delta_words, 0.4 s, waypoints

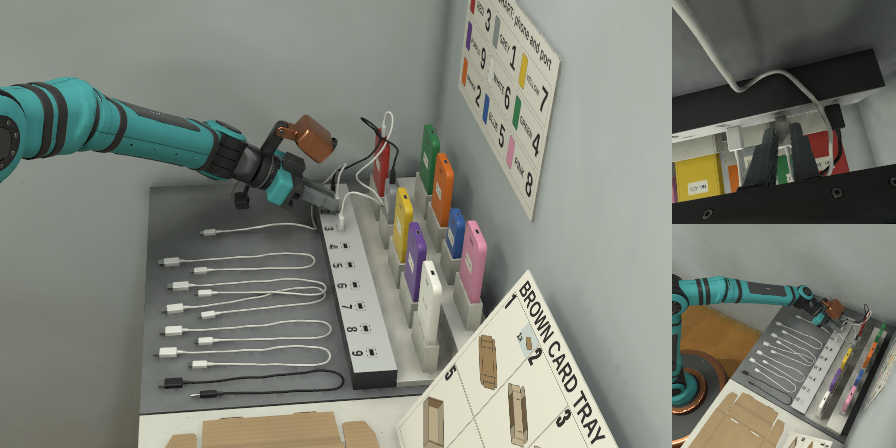R 21 916 1433, 86 49 12, -14 -1 99, 15. Base. Camera 976, 2 56 83, 100 -3 0

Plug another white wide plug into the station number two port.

R down 13 tipaway 0 close 15 B500500500
